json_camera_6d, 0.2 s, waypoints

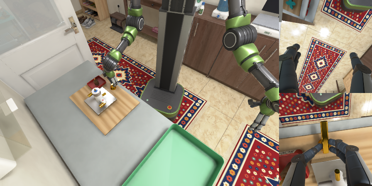R -198 -72 1033, 13 65 75, 71 47 -53, 15, tips 0 -16 146, 12 15 147, -12 17 147. L 604 127 724, 5 59 80, 41 -75 53, 126, tips 0 75 145, 12 -74 147, -12 -74 147. Base. Camera 828, -5 -59 -80
{"right": {"position": [-0.198, -0.072, 1.033], "rotation": [0.695, -0.599, 0.397, 0.707, 0.473, -0.525], "gripper": 0.015, "thumb": [0.000, -0.016, 0.146], "index": [0.012, 0.015, 0.147], "middle": [-0.012, 0.017, 0.147]}, "left": {"position": [0.604, 0.127, 0.724], "rotation": [-0.912, -0.299, 0.281, 0.407, -0.747, 0.525], "gripper": 0.126, "thumb": [0.000, 0.075, 0.145], "index": [0.012, -0.074, 0.147], "middle": [-0.012, -0.074, 0.147]}, "base": [0.000, 0.000, 0.000]}

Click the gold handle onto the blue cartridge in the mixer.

{"right": {"position": [-0.198, -0.072, 1.033], "rotation": [0.695, -0.599, 0.397, 0.707, 0.473, -0.525], "gripper": 0.000, "thumb": [0.000, 0.004, 0.136], "index": [0.012, 0.000, 0.140], "middle": [-0.012, -0.001, 0.140]}, "left": {"position": [0.604, 0.127, 0.724], "rotation": [-0.912, -0.298, 0.281, 0.407, -0.747, 0.526], "gripper": 0.126, "thumb": [0.000, 0.075, 0.145], "index": [0.012, -0.074, 0.147], "middle": [-0.012, -0.074, 0.147]}, "base": [0.000, 0.000, 0.000]}
